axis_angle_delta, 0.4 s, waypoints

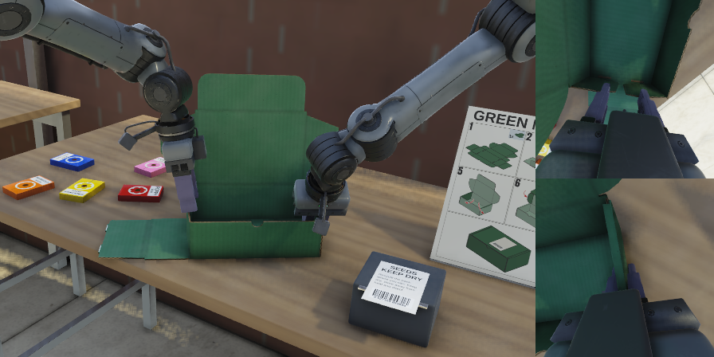R 328 -64 26, 48 -5 -88, -12 -99 0, 14. L 355 172 87, -6 -16 -98, -99 14 3, 51. Base. Camera -575 251 525, 90 -22 -39, -22 -98 5

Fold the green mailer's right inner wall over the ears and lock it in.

right position: 0.0 -0.1 -1.4; rotation: -0.18 -0.95 0.26 2.0; gripper: 1.0
left position: -0.5 0.0 -1.1; rotation: -0.19 -0.93 0.30 0.7; gripper: 5.4
base: 0.0 0.0 0.0
